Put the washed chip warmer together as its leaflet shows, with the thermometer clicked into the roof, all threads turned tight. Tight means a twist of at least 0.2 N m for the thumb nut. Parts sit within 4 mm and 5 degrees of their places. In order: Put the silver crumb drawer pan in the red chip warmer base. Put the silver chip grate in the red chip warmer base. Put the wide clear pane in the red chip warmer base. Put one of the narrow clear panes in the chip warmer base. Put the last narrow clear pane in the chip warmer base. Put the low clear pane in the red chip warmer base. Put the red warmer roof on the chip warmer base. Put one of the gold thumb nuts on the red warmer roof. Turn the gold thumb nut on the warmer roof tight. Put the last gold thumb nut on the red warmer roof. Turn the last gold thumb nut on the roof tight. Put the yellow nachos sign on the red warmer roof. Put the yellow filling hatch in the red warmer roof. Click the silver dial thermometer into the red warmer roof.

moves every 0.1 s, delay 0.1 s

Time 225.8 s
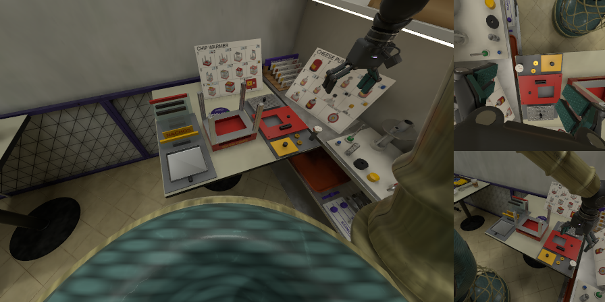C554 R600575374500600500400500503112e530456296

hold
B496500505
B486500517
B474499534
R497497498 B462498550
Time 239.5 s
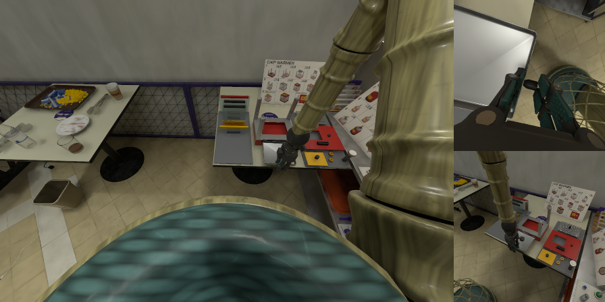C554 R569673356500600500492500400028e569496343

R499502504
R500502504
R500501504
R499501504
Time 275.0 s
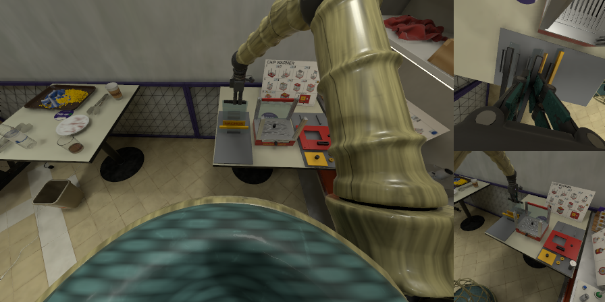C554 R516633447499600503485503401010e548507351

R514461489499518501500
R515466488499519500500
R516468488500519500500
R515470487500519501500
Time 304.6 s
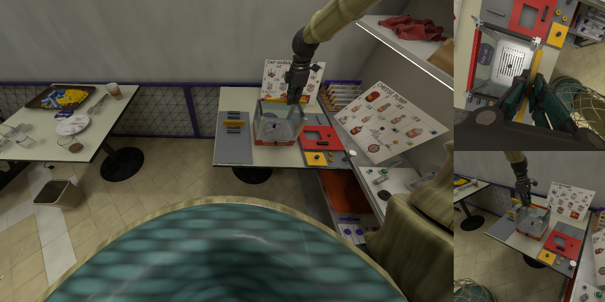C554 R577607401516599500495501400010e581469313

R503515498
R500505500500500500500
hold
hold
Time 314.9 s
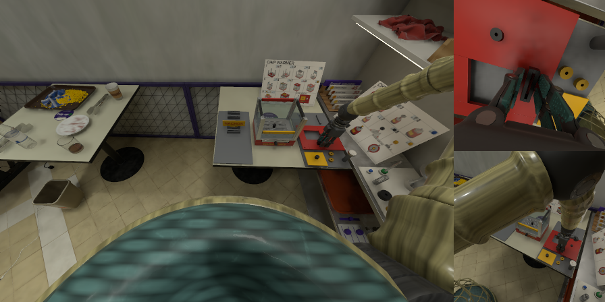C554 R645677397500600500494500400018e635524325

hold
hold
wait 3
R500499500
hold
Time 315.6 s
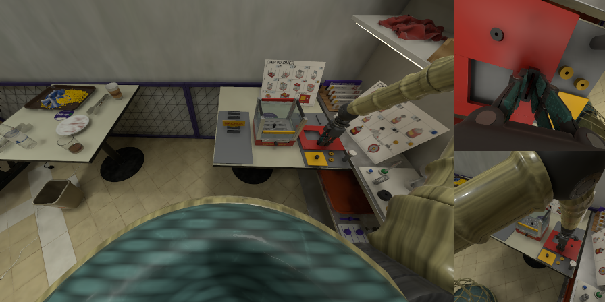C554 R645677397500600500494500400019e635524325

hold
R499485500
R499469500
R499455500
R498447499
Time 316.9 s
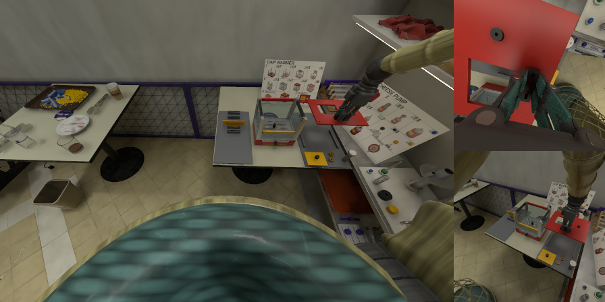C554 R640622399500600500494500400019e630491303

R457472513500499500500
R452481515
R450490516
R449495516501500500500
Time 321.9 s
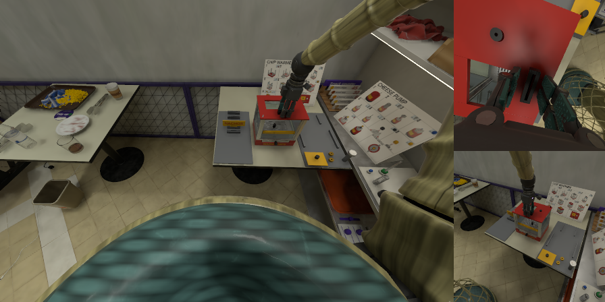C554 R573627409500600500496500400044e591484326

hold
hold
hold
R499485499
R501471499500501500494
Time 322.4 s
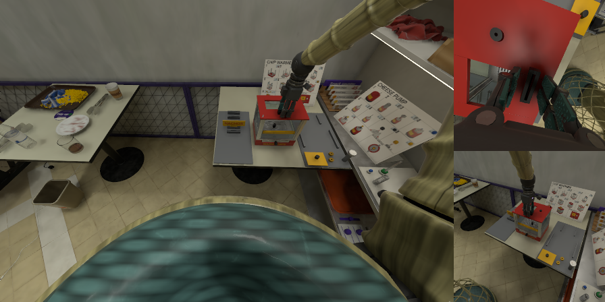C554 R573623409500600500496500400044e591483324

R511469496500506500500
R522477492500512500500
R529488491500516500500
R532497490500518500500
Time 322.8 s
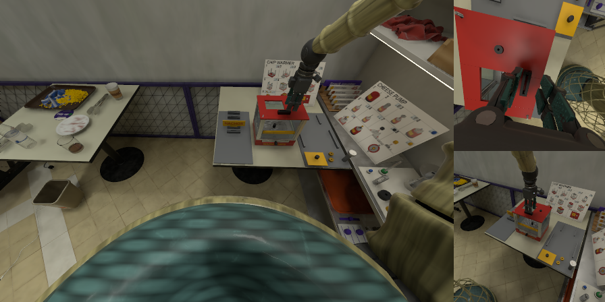C554 R582615406500600501477501403038e594477317

R533502490500519500500
R533504490499519500500
R532505490499519500500
R532507490500519499500
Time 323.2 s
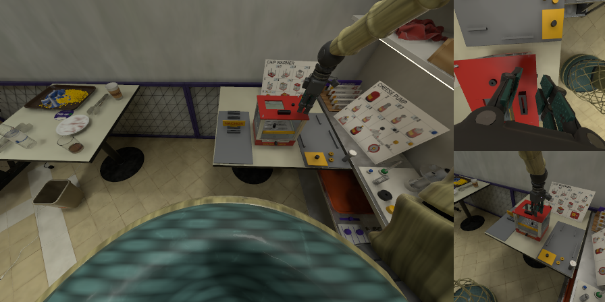C554 R595616402499600500454500411038e597476314

R533509490500518499500
R532509490500518500500
R533511489500519500500
R533513489500519499500
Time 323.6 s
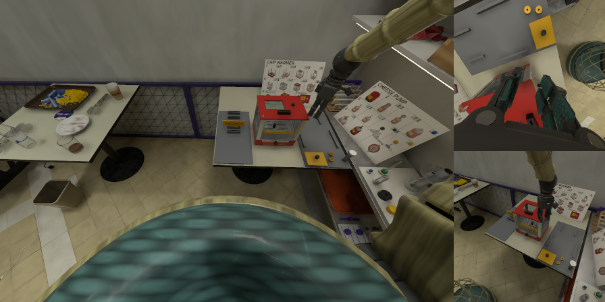C554 R611621396499600501428500430038e600477313

R532514490499518499500
R531514490499518500500
R532516490500519500500
R533518489500519499500
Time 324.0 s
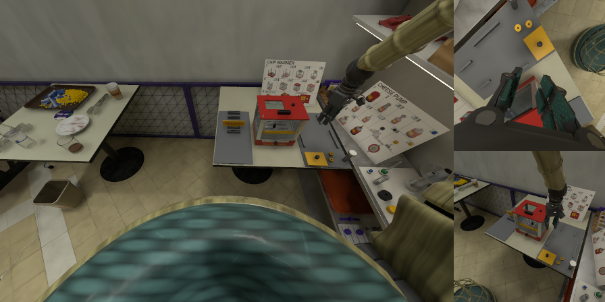C554 R625628392499600500412500453038e603480314

R533520489500518499500
R532521490500518500500
R532524490500519500500
R533528489500519500500
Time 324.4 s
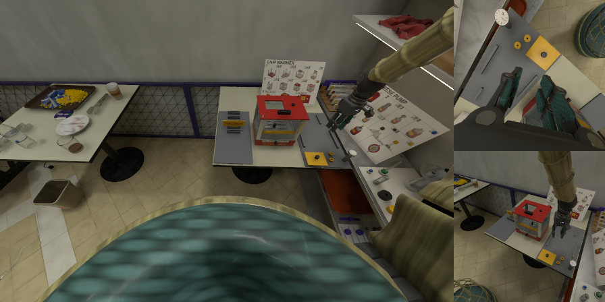C554 R638637387499600500403499476038e609486317

R531534490500518499500
R530539491500517499500
R524543493500514500500
R518545493500511500500
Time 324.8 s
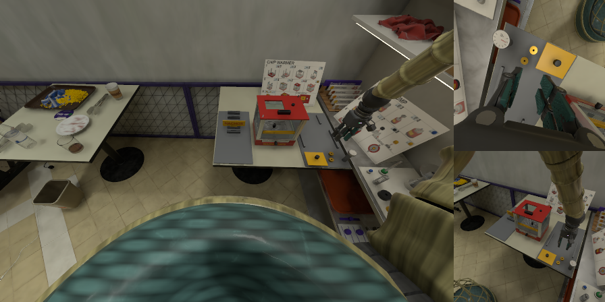C554 R651656383499600500400499502038e616497323

R510539496500506499500
R503530498
R500516500
R499504500501500500500
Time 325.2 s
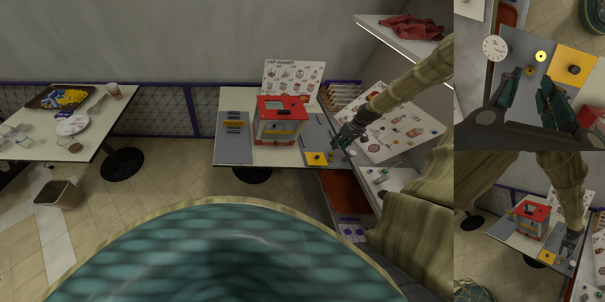C554 R654667382500600500400500506038e619507328

hold
hold
hold
R499513500
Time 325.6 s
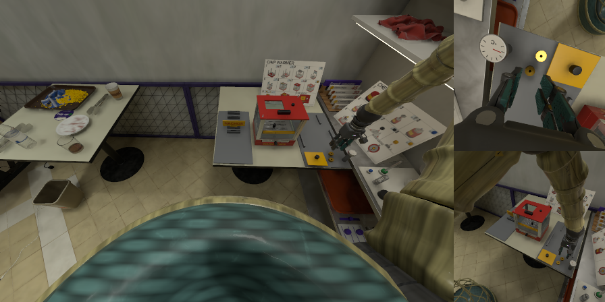C554 R653667382499600500400499506038e620507328

R499527500
R500532500
R500529500500501500500
R499520500
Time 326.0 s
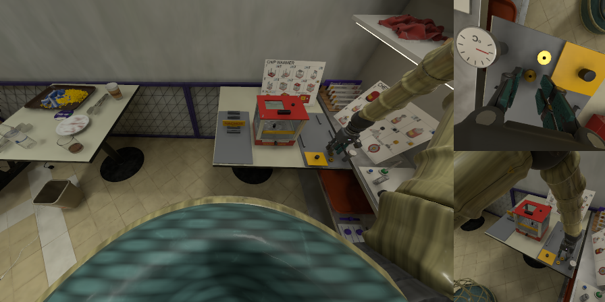C554 R653679382499600500400499506038e622516332

R499512499500500499500
R499505499
hold
hold
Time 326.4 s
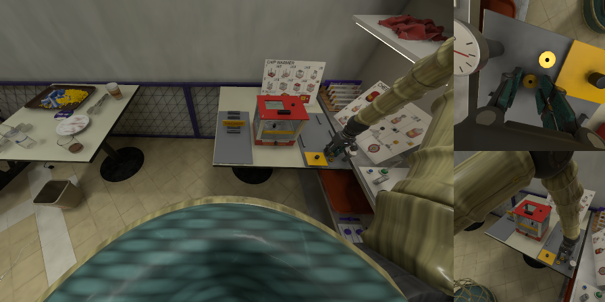C554 R653683382500600500400500506038e622519334

R499499500500500500462
hold
hold
hold
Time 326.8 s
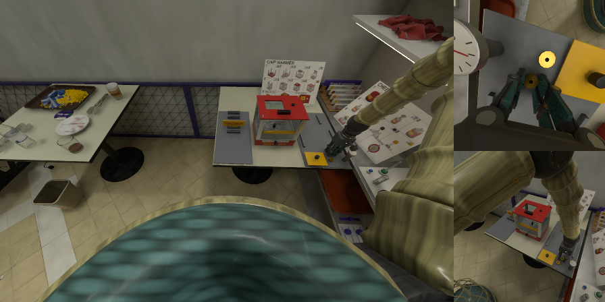C554 R653683382500600500400500506024e622519334

hold
hold
R499485500
R498471501
R494459507
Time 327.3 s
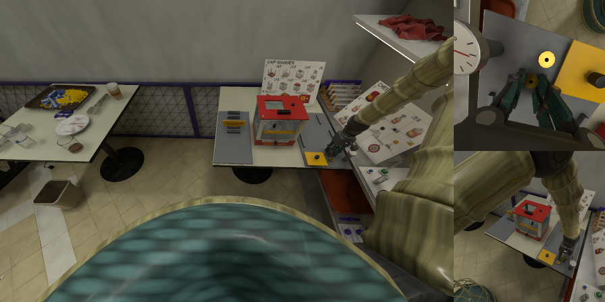C554 R653679382500600500400500506024e620515332

R488455514
R483456522
R480460527
R478463530
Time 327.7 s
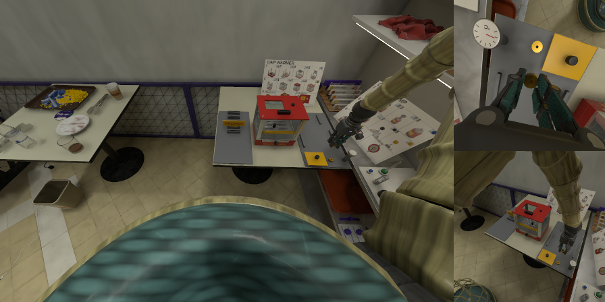C554 R647659391500600500400500507024e612503330

R476465532
R474466533
R474468533
R474470534
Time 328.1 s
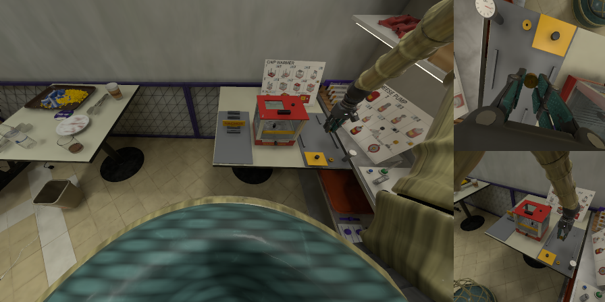C554 R638646404500600500400500507024e601497333

R473471535
R473472535
R473473536
R472474537
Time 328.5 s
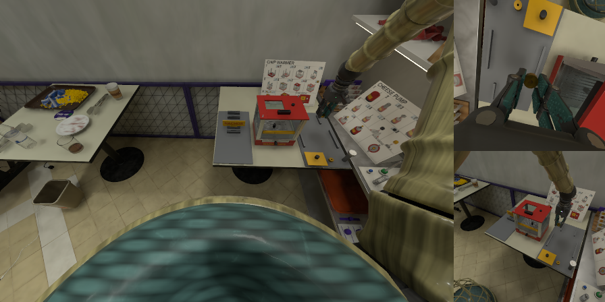C554 R627633419500600500400500507024e591496336

R472476537
R472477537
R471478537
R471481538
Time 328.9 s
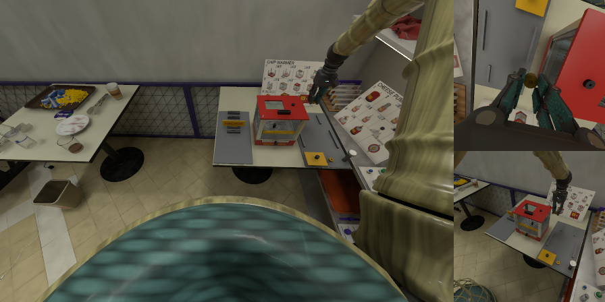C554 R615623436500600500400500507024e582499342

R471485537
R476494531
R483502523
R492505511
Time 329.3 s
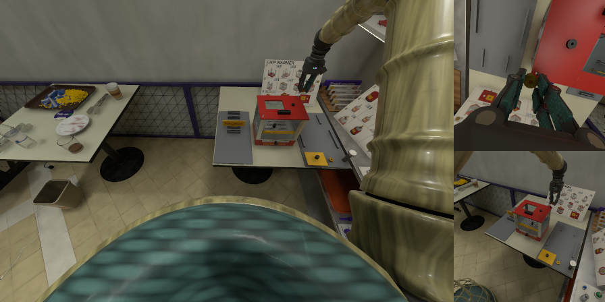C554 R604618450500600499400500507024e575506348

R497502503
hold
hold
hold
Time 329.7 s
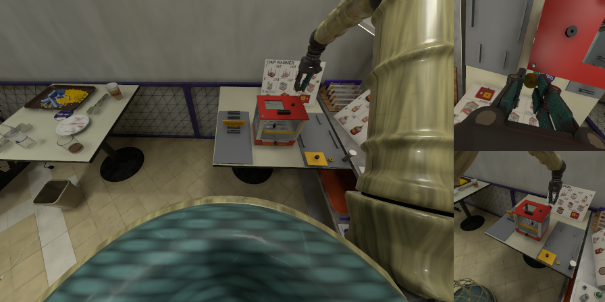C554 R603619452500600500400500507024e575506349

hold
R500499500
hold
hold
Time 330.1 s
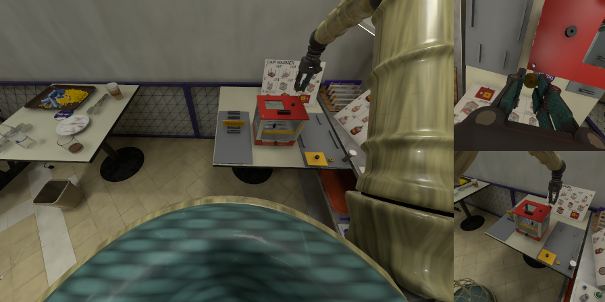C554 R603619452500600500400500507024e575506349

hold
R500502491
R499504483
R499505485
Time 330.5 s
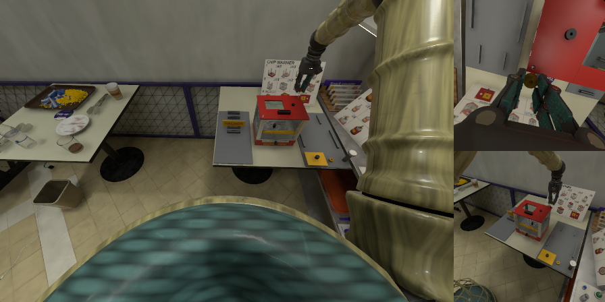C554 R602621448500600500400500507024e575504347

R499505493
R499505498
hold
hold
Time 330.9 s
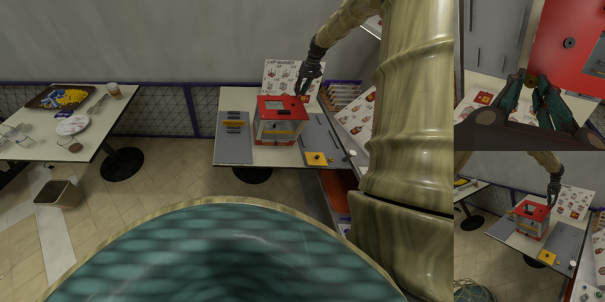C554 R602622447500600500400500507024e575503346

hold
hold
hold
R500502500
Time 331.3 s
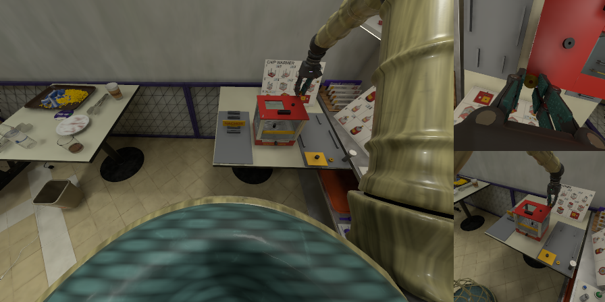C554 R602622447500600500400500507024e575503347

R500504500
R499505500
R499499500
R500498500
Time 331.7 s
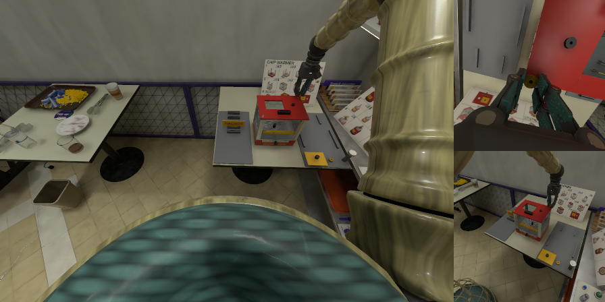C554 R602624447500600500400500507024e575504347

hold
R500499500
hold
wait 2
R500500500501500500500
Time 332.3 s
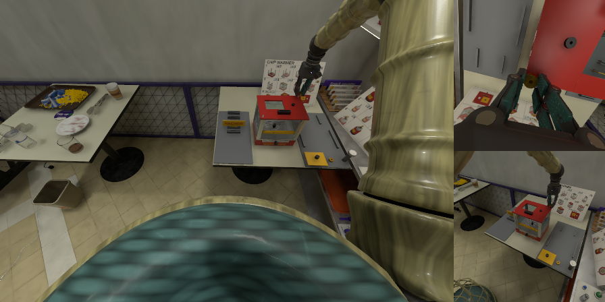C554 R602623447500600500400500507024e575504347

R500501500
R499502501
hold
R499502500
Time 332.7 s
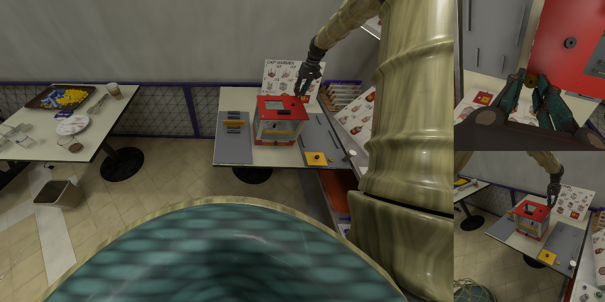C554 R602623447500600500400500507024e575504347

R499502499
hold
R500499499
R501498499
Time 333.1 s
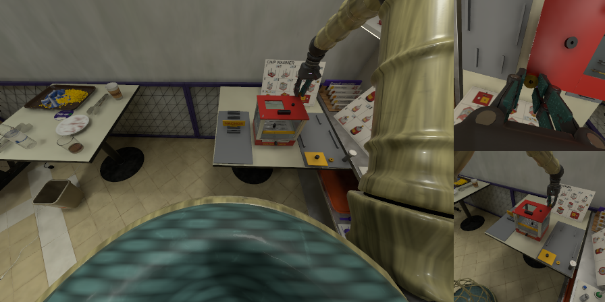C554 R602624447500600501400500507024e575504347

hold
R501499500
R501499501
hold
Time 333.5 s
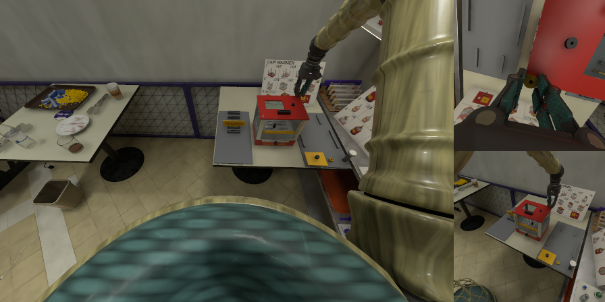C554 R603624447500600501400500507024e576504347

R500500502
R500500501
R499501500
hold
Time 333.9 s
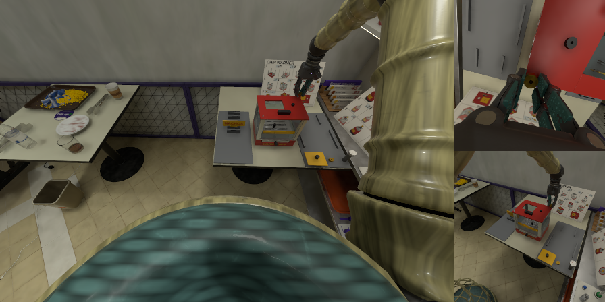C554 R602624447500600501400500507024e576504347

hold
hold
R500502500
R500504500
hold
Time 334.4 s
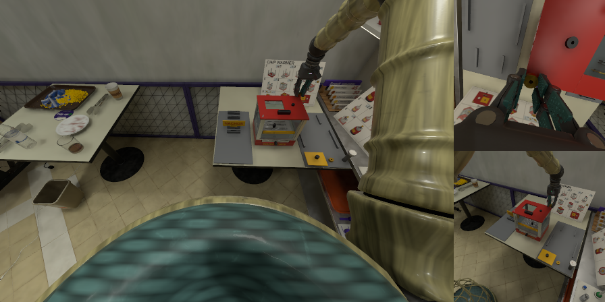C554 R602625447500600501400500507023e576505347

hold
R500500500500500500511
hold
hold
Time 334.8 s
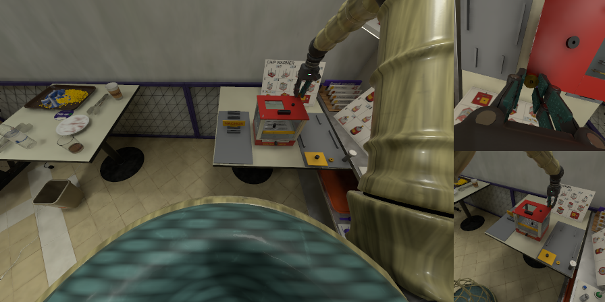C554 R602625447500600501400500507034e576505347

hold
R499500499
R499500495
R498499491500504500483
R498499493500523500500
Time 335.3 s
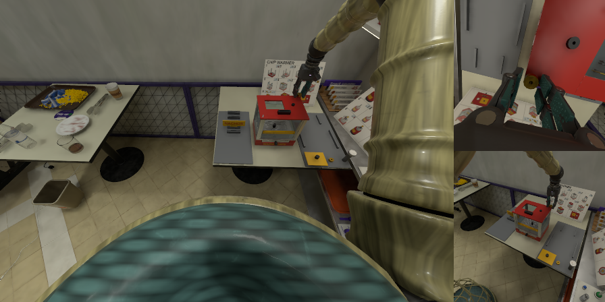C554 R602626446500600501400500507034e575503346

R499500497500543500500
R499500500499553500500
R499500500499555500493
R500500500500556500500
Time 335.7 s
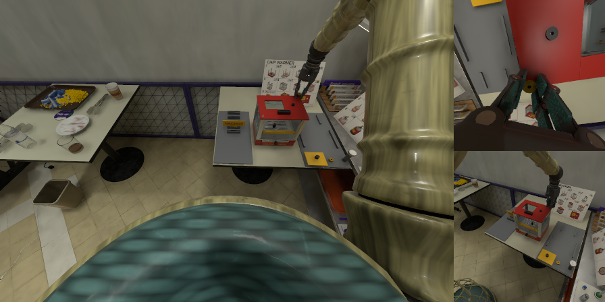C554 R602625444500600501424499565021e564504349

R500501500500556500500
R500501500499555500500
R500501500499555500500
R500501500499555500500
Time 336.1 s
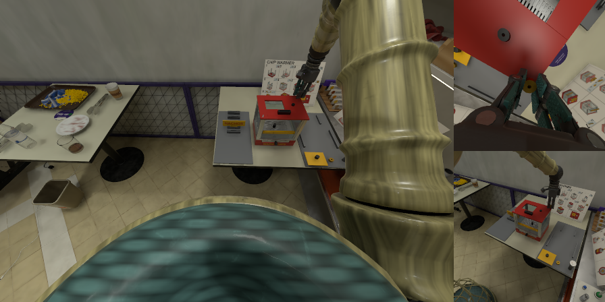C554 R602625445500600501496499600021e553508352

R500501500499552500500
R500500500500533500500
hold
hold
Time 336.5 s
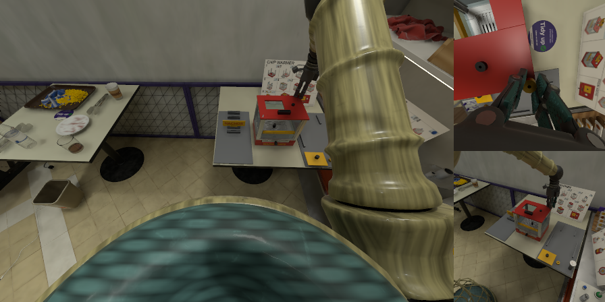C554 R602625445499600501553500585021e546511354

hold
hold
hold
R501501500
hold
hold
R500500500
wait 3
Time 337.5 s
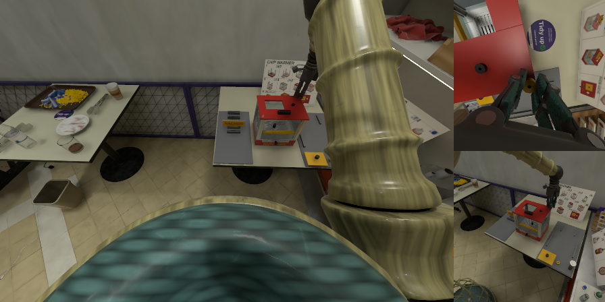C554 R602625445499600501553500585021e546511354

R500501500500477499514
R501501500500454499500
R501501500500446500500
R500500500500445500500
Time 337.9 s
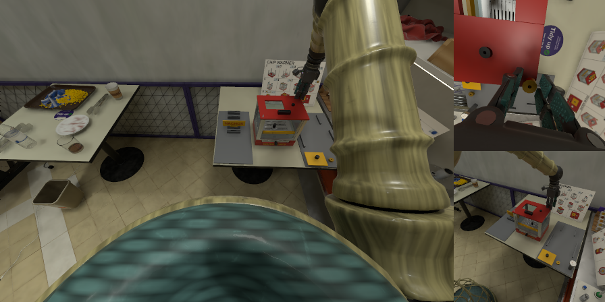C554 R602626445500600501502499600035e554508352

R499499499500445500500
R498498499500445500500
R499499500501445500500
R500500500501445500500
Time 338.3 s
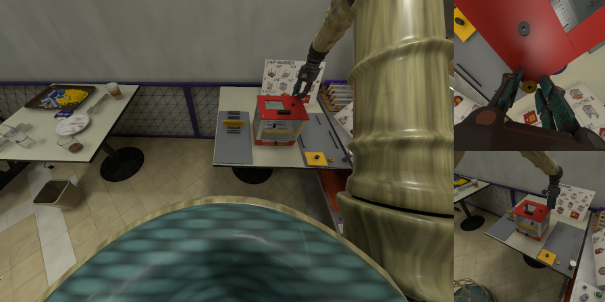C554 R602626444500600501428500570035e566504349

R500499500500445500500
R500499500500445500500e528499494
R499500500500445500500
R499500500500444500500
